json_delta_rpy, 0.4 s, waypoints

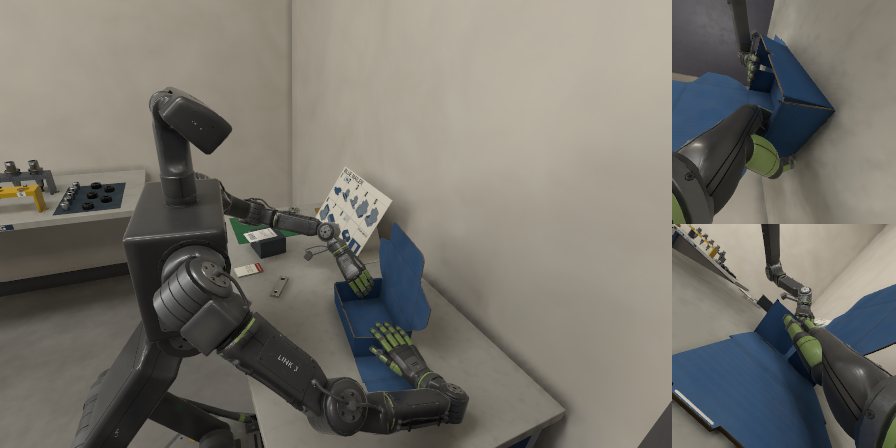R 485 -134 798, -6 63 -77, -19 75 63, 30, tips 56 104 74, 28 144 96, 4 153 101, -18 145 97, -40 124 84. L 513 146 838, 52 -9 -85, 7 100 -6, 30, tips 15 -26 124, 21 -72 125, 4 -70 125, -12 -70 121, -27 -72 109. Base. Camera 96 -727 1569, 30 84 -45, 95 -31 5

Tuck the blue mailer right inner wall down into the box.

{"right": {"position": {"x": -2.1, "y": -0.5, "z": -9.5}, "rotation": {"roll": -1.4, "pitch": 0.9, "yaw": -0.1}, "grip": 0.29, "thumb": {"thumb_x": 0.1, "thumb_y": -0.2, "thumb_z": 0.2}, "index": {"index_x": 1.6, "index_y": -4.9, "index_z": 5.6}, "ring": {"ring_x": 0.1, "ring_y": -0.2, "ring_z": 0.4}, "little": {"little_x": -1.0, "little_y": -6.4, "little_z": 6.9}}, "left": {"position": {"x": -6.3, "y": 0.0, "z": 39.7}, "rotation": {"roll": -0.9, "pitch": 15.9, "yaw": -0.7}, "grip": 0.33, "thumb": {"thumb_x": 0.1, "thumb_y": 1.7, "thumb_z": 0.6}, "index": {"index_x": 0.0, "index_y": 1.5, "index_z": -0.1}, "middle": {"middle_x": 0.0, "middle_y": 0.0, "middle_z": -0.1}, "ring": {"ring_x": 0.0, "ring_y": -0.7, "ring_z": 0.0}, "little": {"little_x": 0.0, "little_y": -0.3, "little_z": 0.0}}, "base": {"forward": 0.0, "left": -0.1, "turn_left": 0.0}}
